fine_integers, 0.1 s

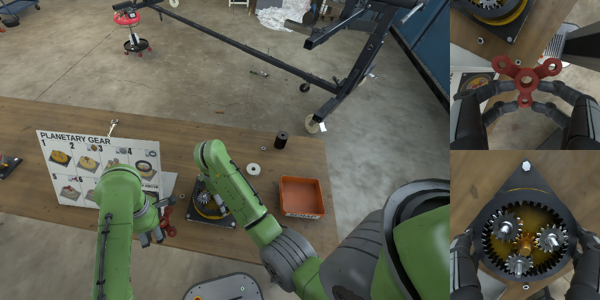R 429 -53 55, 0 0 -100, -92 -40 0, 126, tips 18 -83 140, 18 84 139, -18 84 140, -18 -83 141. L 330 145 140, 0 0 -100, -99 -11 0, 27, tips 19 23 129, 18 -20 129, -18 -17 129, -18 18 129. Base. Head -13 53. Camera 106 -17 756, 59 -14 -80, -23 -97 0
42925,-5330,5505,26276,-17181,-13,12610,1835,-8292,14049,1842,8446,13940,-1842,8365,14016,-1842,-8255,14054,33039,14497,14027,23371,-20930,-22,2682,1902,2303,12932,1842,-1980,12925,-1842,-1738,12925,-1842,1782,12931,0,0,0,-2302,9195

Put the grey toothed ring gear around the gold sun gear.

42899,-5382,5348,26290,-17185,-21,12610,1835,-7592,14349,1842,7446,14440,-1842,7365,14416,-1842,-7255,14454,32969,14500,14114,23364,-20924,6,1185,1897,1670,12610,1942,-884,12324,-1742,-1035,12625,-1942,885,12430,6,1,0,-2295,9195
